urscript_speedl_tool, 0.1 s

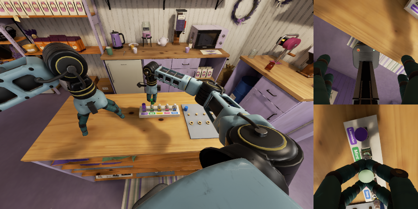R -28 493 504, 0 100 -1, 16 1 99, 0, tips 19 -5 131, 19 6 131, -19 6 130, -19 -5 130. L -198 324 224, 0 100 0, 84 0 54, 112, tips 19 66 131, 19 -66 131, -19 -66 131, -19 66 131. Head -33 47. Camera 637, 0 73 68, 100 0 0

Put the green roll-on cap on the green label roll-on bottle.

speedl(in_tool([0.004, 0.001, -0.002, 0.00, 0.00, 0.00]), a=5) # right
rq_move(255) # right
set_thumb([0.000, 0.000, 0.000]) # right
set_index([0.000, 0.000, 0.000]) # right
set_middle([0.000, 0.000, 0.000]) # right
set_ring([0.000, 0.000, 0.000]) # right
speedl(in_tool([0.000, 0.000, 0.000, 0.00, 0.00, 0.00]), a=5) # left
rq_move(0) # left
set_thumb([0.000, 0.000, 0.000]) # left
set_index([0.000, 0.000, 0.000]) # left
set_middle([0.000, 0.000, 0.000]) # left
set_ring([0.000, 0.000, 0.000]) # left
set_head([0.00, 0.00])
